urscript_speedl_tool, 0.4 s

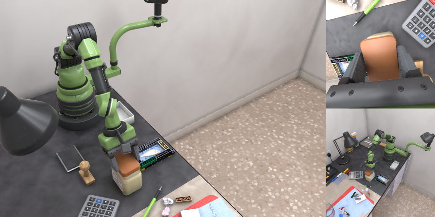R -97 693 598, 24 94 -24, -81 6 -58, 60. Camera 807, 1 63 77, 100 -2 0

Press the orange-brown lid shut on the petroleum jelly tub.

speedl(in_tool([-0.006, -0.002, 0.017, 0.00, 0.00, 0.00]), a=5)
rq_move(118)
